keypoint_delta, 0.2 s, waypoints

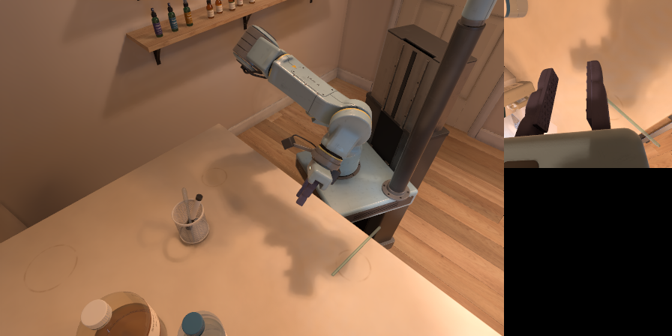R 84 559 440, -53 76 -37, 13 50 86, 31. Base. Camera 718, -4 72 69, 100 6 0

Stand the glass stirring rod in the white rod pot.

R537514494514507495489493501 B500500500
